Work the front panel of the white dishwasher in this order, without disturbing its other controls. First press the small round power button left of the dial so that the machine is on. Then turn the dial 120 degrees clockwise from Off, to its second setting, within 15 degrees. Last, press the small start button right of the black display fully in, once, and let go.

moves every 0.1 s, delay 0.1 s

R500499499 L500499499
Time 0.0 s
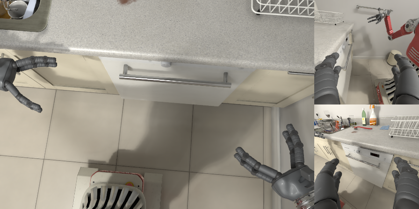C577 R565676266461538584591504541126t518426647i518574647m482574647r482426647e571723177 L412690310594527480481494402126t518574647i518426647m482426647r482574647e333722259

R497502502t500504500i500496500m500496500r500504500
R493507507501500499500t500507500i500493500m500493500r500507500
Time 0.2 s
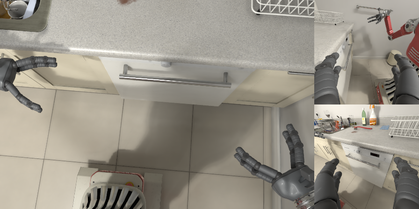C577 R565677266461538584591504541126t518426647i518574647m482574647r482426647e571723177 L412690310594527480481494402126t518574647i518426647m482426647r482574647e333722259

R487513514501500498500t500510500i500490500m500490500r500510500
R483518520502500497500t500510500i500490500m500490500r500510500
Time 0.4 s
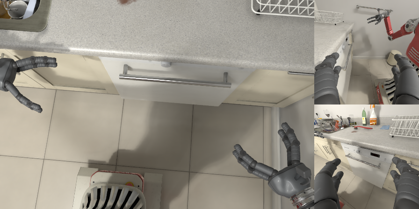C577 R563679269461537584591503541120t518432647i518568647m482568647r482432647e570724177 L412690310594527480481494402126t518574647i518426647m482426647r482574647e333722259

R478523527502500497500t500509500i500490500m500490500r500510500
R474526533502501497500t500506500i500490500m500490500r500510500
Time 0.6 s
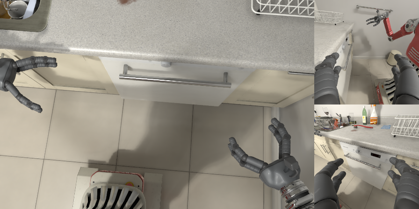C577 R559683274462537585591500541107t518439647i518561647m482561647r482439647e569726177 L412690310594527480481494402126t518574647i518426647m482426647r482574647e333722259

R472527536502501497500t500505500i500489500m500489500r500511500
R471526536502502498500t500505500i500489500m500489500r500511500
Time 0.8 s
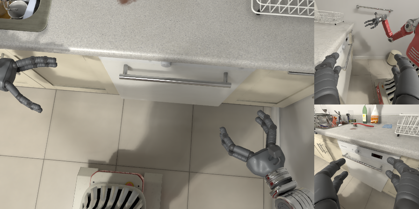C577 R553689281463537585592498540097t518443647i518555647m482555647r482445647e567729178 L412690310594527480481494402126t518574647i518426647m482426647r482574647e333722259

R470527535501502497500t500507500i500489500m500489500r500511500
R469528533501502496500t500508500i500489500m500489500r500511500
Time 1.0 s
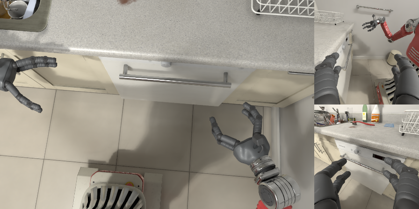C577 R547695289465537586592496539087t518446647i518549647m482549647r482451647e566730179 L412690310594527480481494402126t518574647i518426647m482426647r482574647e333722259

R467530532501502496500t500508500i500489500m500489500r500511500
R466530529500502496500t500508500i500489500m500489500r500511500
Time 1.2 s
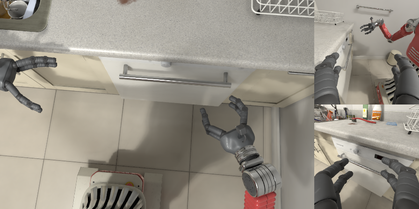C577 R541702296467537587592493538075t518451647i518542647m482542647r482458647e566731181 L412690310594527480482494402126t518574647i518426647m482426647r482574647e333722259

R464531527500501495500t500508500i500488500m500488500r500512500e491512520
R464531525499501493500t500508500i500495500m500495500r500505500e487515523
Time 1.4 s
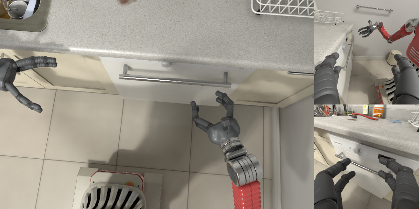C577 R533708302470539587592490537064t518456647i518536647m482536647r482464647e565733184 L412690310594527480482494402126t518574647i518426647m482426647r482574647e333722259

R462531525499502492500t500509500i500495500m500495500r500505500
R461529525499503492500t500510500i500496500m500496500r500504500
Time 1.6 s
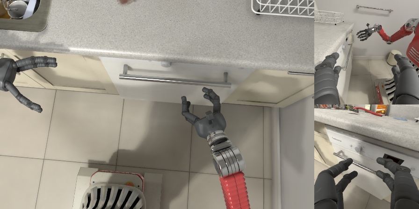C577 R526715308472541587592485536054t518461647i518532647m482532647r482468647e562736189 L412690310594527480482494402126t518574647i518426647m482426647r482574647e333722259

R459528525498504491500t500501499i500497499m500497499r500503499
R458525526497505490500t500511497i500482495m500482495r500518495
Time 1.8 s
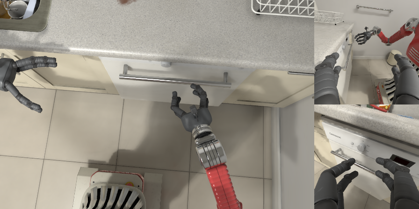C577 R517722313477543587592480534046t518467647i518529647m482529647r482471647e557740195 L412690310594527480482494402126t518574647i518426647m482426647r482574647e333722259

R458522525497506489500t500503500i500499500m500499500r500501500
R456521525497508489500t500504501
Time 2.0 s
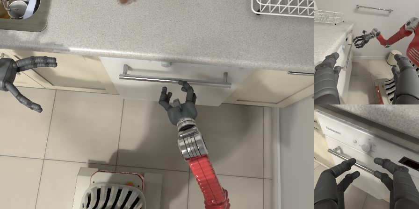C577 R509727318484546587591474531034t518471645i518521645m482521645r482479645e550744204 L412690310594527480482494402126t518574647i518426647m482426647r482574647e333722259

R460517522497508489500r500492502
R466513517498508490500
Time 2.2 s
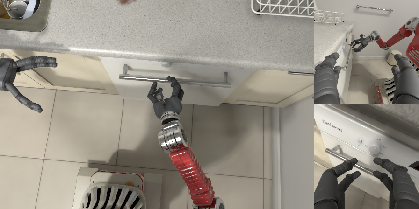C577 R499732324493549587591467526038t518471647i518526647m482526647r482474647e541748212 L412690310594527480482494402126t518574647i518426647m482426647r482574647e333722259

R475510512498506492500 L500498499
R483507507498505495500
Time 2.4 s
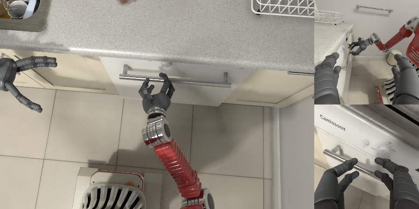C577 R493735327501551586589461522039t518472647i518527647m482527647r482472647e532751219 L412690310594527480481494402126t518574647i518426647m482426647r482574647e333722259

R490503504499503497500
R495501501500501498500
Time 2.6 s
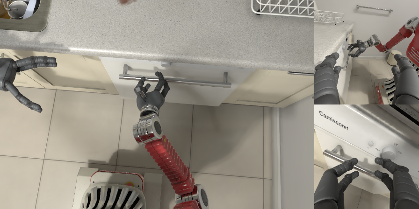C577 R490737329505552585589458520039t518472647i518527647m482527647r482472647e527751222 L412690310594527480481494402126t518574647i518426647m482426647r482574647e333722259

R498500500
hold
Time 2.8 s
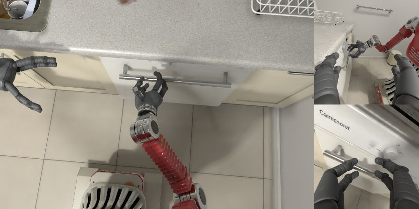C577 R489737329506551585588457519039t518472647i518527647m482527647r482472647e525752223 L412690310594527480481494402126t518574647i518426647m482426647r482574647e333722259

hold
hold
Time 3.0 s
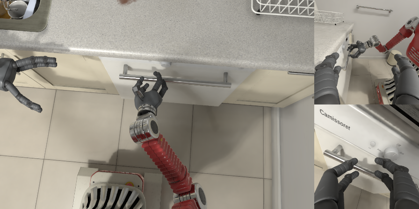C577 R489737329506552585588457519039t518472647i518527647m482527647r482472647e525752223 L412690310594527480481494402126t518574647i518426647m482426647r482574647e333722259

hold
hold
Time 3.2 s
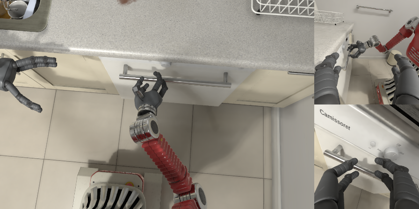C577 R489737329506552585588457519039t518472647i518527647m482527647r482472647e525752223 L412690310594527480481494402126t518574647i518426647m482426647r482574647e333722259

R500496499
hold
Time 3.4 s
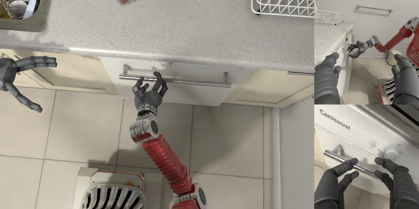C577 R489737329506552585588457519039t518472647i518527647m482527647r482472647e525752223 L412690310594527480481494402126t518574647i518426647m482426647r482574647e333722259

R500497499
hold
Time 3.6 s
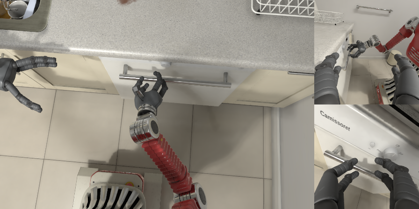C577 R489737329506551586588457519039t518472647i518527647m482527647r482472647e525752223 L412690310594527480481494402126t518574647i518426647m482426647r482574647e333722259

hold
R495499504e498499505
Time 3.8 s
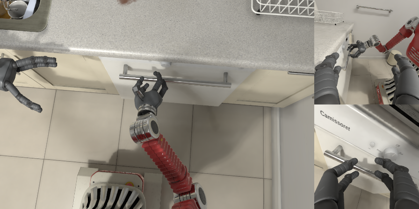C577 R489737329506552586588457519039t518472647i518527647m482527647r482472647e525752223 L412690310594527480481494402126t518574647i518426647m482426647r482574647e333722259

R491499509e494498510
R487499515500501500500e489497515
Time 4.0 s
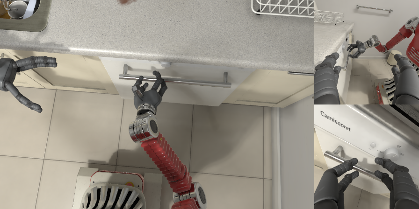C577 R488737330506552586588457519039t518472647i518527647m482527647r482472647e525752224 L412690310594527480481494402126t518574647i518426647m482426647r482574647e333722259

R488499519
R491499519
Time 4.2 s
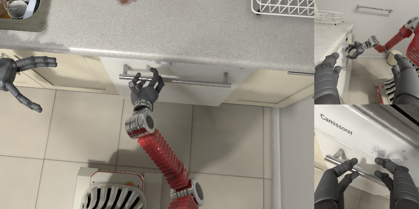C577 R485737334507552585588457519039t518472647i518527647m482527647r482472647e522751227 L412690310594527480481494402126t518574647i518426647m482426647r482574647e333722259

R496499516
R499498512
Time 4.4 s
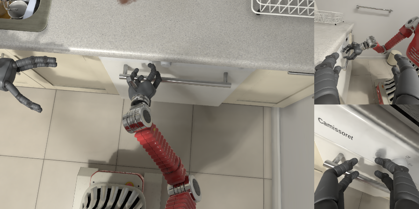C577 R484737338507552585588457519039t518472647i518527647m482527647r482472647e520750230 L412690310594527480481494402126t518574647i518426647m482426647r482574647e333722259

R501497509
Ri500501500
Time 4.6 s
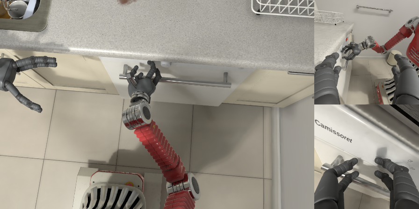C577 R484737340507552585588457519038t518472647i518526646m482527647r482472647e519749232 L412690310594527480481494402126t518574647i518426647m482426647r482574647e333722259

hold
Ri500504501
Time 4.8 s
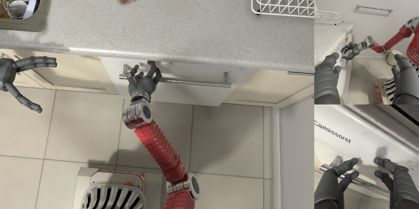C577 R484737340507552585589457518037t518472647i518525645m482527647r482472647e519749232 L412690310594527480481494402126t518574647i518426647m482426647r482574647e333722259

Ri500505502
R500498501500499499500
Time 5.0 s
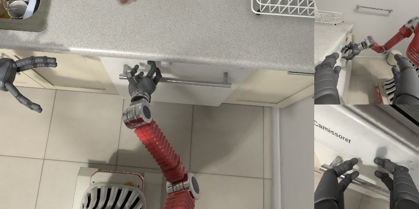C577 R484737340507551585589457518037t518472647i518525645m482527647r482472647e519749232 L412690310594527480481494402126t518574647i518426647m482426647r482574647e333722259

R502498495502499496500i500506502
R505496489505498492500i500506502
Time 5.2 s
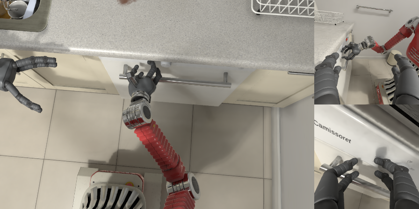C577 R484737340507551586588456518037t518472647i518525646m482527647r482472647e519749232 L412690310594527480481494402126t518574647i518426647m482426647r482574647e333722259

R512495486509496485500i500506502
R517494486513494479500i500500499e534499477
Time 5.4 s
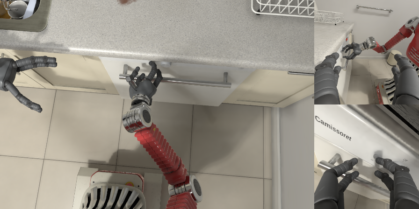C577 R485736338510546588584449518042t518472647i518530647m482527647r482472647e521750230 L412690310594527480481494402126t518574647i518426647m482426647r482574647e333722259

R520493490515494476500i500498499e538496476
R520493493516493475500
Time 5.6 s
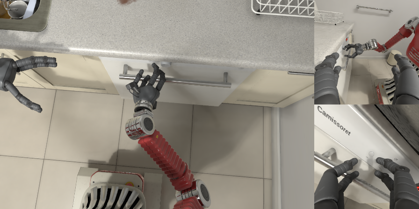C577 R490735335512535593574435515042t518472647i518530647m482527647r482472647e527750225 L412690310594527480481494402126t518574647i518426647m482426647r482574647e333722259

R520493496516493475500
R520494499515494476500i500499500
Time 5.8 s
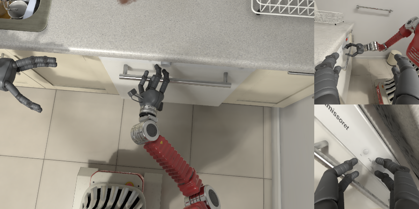C577 R494733335513522597560421510041t518472647i518529647m482527647r482472647e535748221 L412690310594526480481494402126t518574647i518426647m482426647r482574647e333722259

R518494503513495479500
R516494506511495483500t500503500i500498500m500498500r500502500e520491492
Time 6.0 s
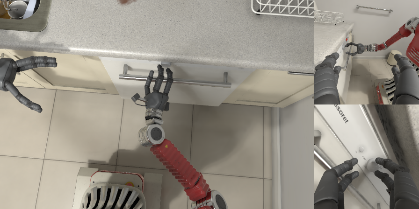C577 R498732335511509599545411503041t518472647i518529647m482527647r482472647e541747216 L412690310594527480481494402126t518574647i518426647m482426647r482574647e333722259

R513495510507497490500t500506500i500495500m500494500r500505500e513492501
R509496514t500509500i500492500m500491500r500509500
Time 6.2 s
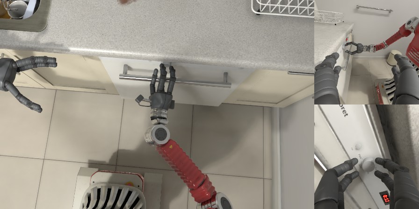C577 R501731337509501600535406498038t518473647i518528647m482527647r482473647e545745215 L412690310594527480481494402126t518574647i518426647m482426647r482574647e333722259

R504497513t500510500i500490500m500489500r500511500
R502498509t500506500i500490500m500494500r500505500
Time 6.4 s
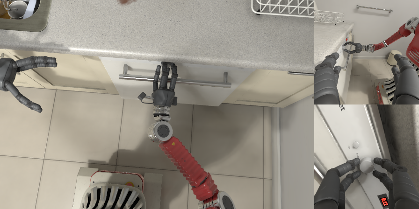C577 R503730340509500600534406497028t518479647i518523647m482521647r482478647e547744216 L412690310594527480481494402126t518574647i518426647m482426647r482574647e333722259

R501498504t500505500i500495500m500495500r500505500
Rt500502499i500499499m500497499r500502499
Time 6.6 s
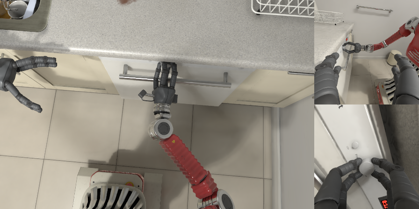C577 R503730341508500600534406497020t519482647i518518647m482518647r482482647e546744217 L412690310594527480481494402126t518574647i518426647m482426647r482574647e333722259

Rt500515494i500483493m500480492r500520492
Rt500525487i500468483m500466481r500533482
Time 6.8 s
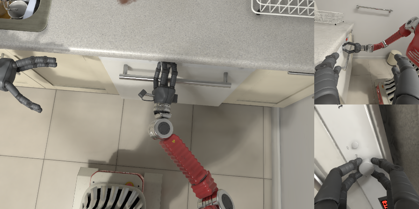C577 R503730341508500600534406497019t519483647i518518646m482517647r482482647e546744217 L412690310594527480481494402126t518574647i518426647m482426647r482574647e333722259

R500498500500500502500t500525487i500468483m500466481r500533482
R500498500501500511500t499519491i500474487m500472486r500527487
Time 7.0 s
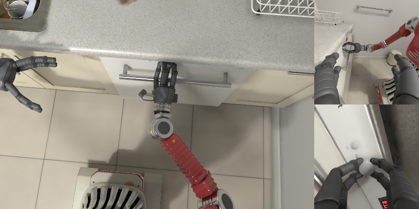C577 R503730342508500600534406497014t520486646i518516646m482515646r482485646e546744218 L412690310594527480481494402126t518574647i518426647m482426647r482574647e333722259

R500498500502500524500t498515493i500477489m500475488r500524489
R500498500504500539500t498517492i500475488m500473486r500526487e476517489
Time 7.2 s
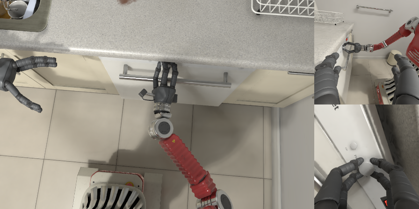C577 R503730342508500600544410496013t520486645i518516646m482515646r482485646e545745217 L412690310594527480481494402126t518574647i518426647m482426647r482574647e333722259

R500498500505500550500t498519491i500472486m500470484r500529485
R500498500506500555500t498520490i500471485m500469483r500530484e460523486
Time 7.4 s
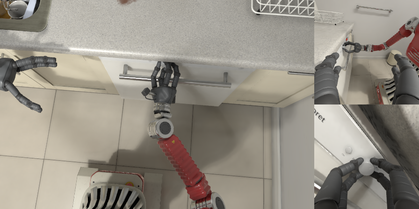C577 R503730342508500600570428494013t520486646i518516646m482515646r482485646e540748215 L412690310594527480481494402126t518574647i518426647m482426647r482574647e333722259

R500498500506500556500t498518492i500474487m500472486r500527487
R500498500506500557500t498515493i500477489m500475488r500524489
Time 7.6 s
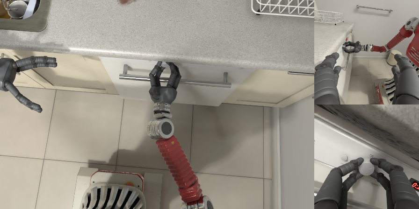C577 R503730342508500600592462492013t520487645i518516646m482515646r482485646e532753212 L412690310594527480481493402126t518574647i518426647m482426647r482574647e333722259

R500498500506500556500t498514494i501478490m501477489r501523490e452515491
R500498500506500556500t498516493i501476489m501474487r501525488
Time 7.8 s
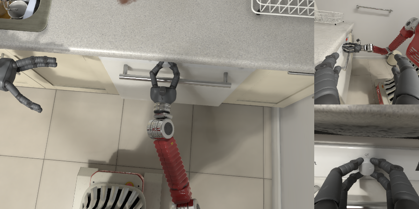C577 R503730342508500600600503492013t520486646i518516646m482515646r482485646e522757209 L412690310594527480481494402126t518574647i518426647m482426647r482574647e333722259

R500498500505500554500t498518491i501473486m501471485r501528486
R500498500505500548500t498519491i501472486r501529485
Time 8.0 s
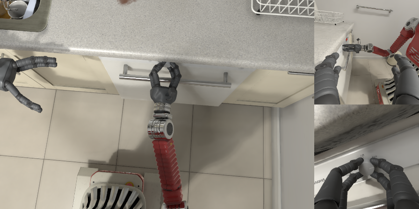C577 R503730342508500600590543493013t520486646i518516646m482515646r482485646e512759208 L412690310594527480481494402126t518574647i518426647m482426647r482574647e333722259

R500498500504500539500t498517492i501475488m501473486r501526487e460502499
R500498500502501522500t498518491i501473486m501471485r501528486
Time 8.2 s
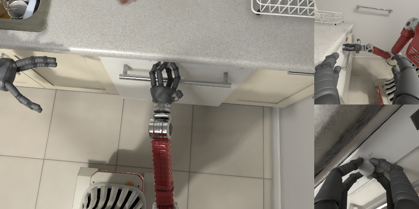C577 R503730342508500600571570494013t520486646i518516646m482515646r482485646e503761207 L412690310594527480481494402126t518574647i518426647m482426647r482574647e333722259

R500498500501501507500i501473486m501471485r501528486
Ri501473486m501471485r501528486
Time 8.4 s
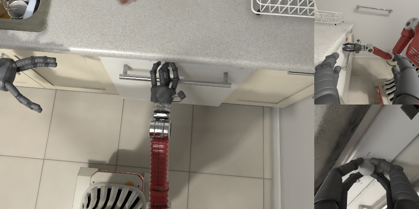C577 R503730342508500600561579494013t520486646i518516646m482515646r482485646e497761207 L412690310594527480481494402126t518574647i518426647m482426647r482574647e333722259

Ri501473487m501471485r501528486
Rt499514494i501479490m501477489r501522490
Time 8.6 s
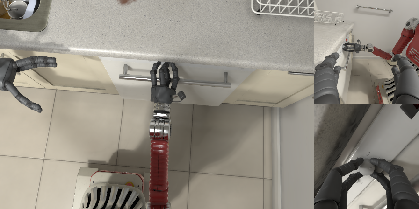C577 R503730342508500600561579495013t520486646i518516646m482515646r482485646e496761207 L412690310594527480481494402126t518574647i518426647m482426647r482574647e333722259

R500498499t500505498i500493497m500492497r500508497
Rt500499500i500501500m500501500r500499500
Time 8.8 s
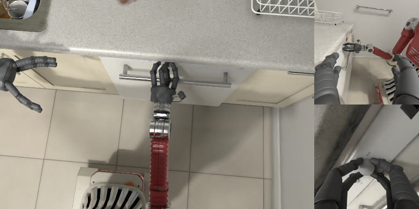C577 R503730342508500600561579495013t520486646i518516646m482515646r482485646e496761207 L412690310594527480481494402126t518574647i518426647m482426647r482574647e333722259

R500498498
R500498496t500499500i500501500r500499500
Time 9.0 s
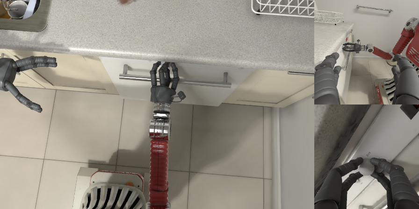C577 R503730341508500600561579495016t520485646i518517646m482517646r482483646e496761207 L412690310594527480481494402126t518574647i518426647m482426647r482574647e333722259

R500498492m500500499
R501498487t499498500i500503500m500502500r500498500
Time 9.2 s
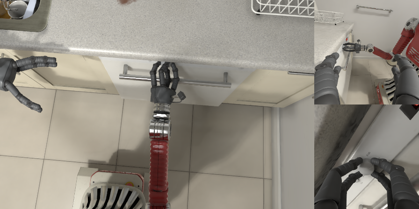C577 R503730341509500600561579495018t520484646i518518646m482518647r482482646e496761206 L412690310594527480481493402126t518574647i518426647m482426647r482574647e333722259

R506499481497499498500t499492500i500507500m500507500r500494500
R515499477492498495500t499489500i500510500m500511500r500489499
